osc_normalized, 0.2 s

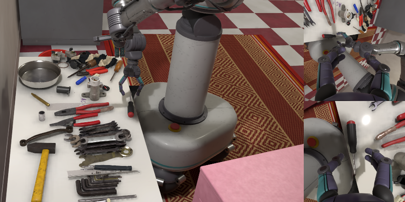R 218 40 53, 5 34 -94, 99 -16 -1, 38, tips 0 -25 96, 8 24 97, -8 24 97. L 288 119 274, -11 -66 -74, 5 -75 66, 34, tips 0 23 97, 8 -22 97, -8 -22 97. Camera 475 1153 838, -24 -78 -58, -97 21 11

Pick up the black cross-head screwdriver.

[-0.027, 0.045, -0.014, -0.003, 0.001, -0.014, 0.09, 0.000, 0.000, 0.000, 0.000, 0.000, 0.000, 0.000, 0.000, 0.000, 0.000, 0.000, 0.000, 0.000, 0.000, 0.000, 0.19, 0.000, 0.000, 0.000, 0.000, 0.000, 0.000, 0.000, 0.000, 0.000]
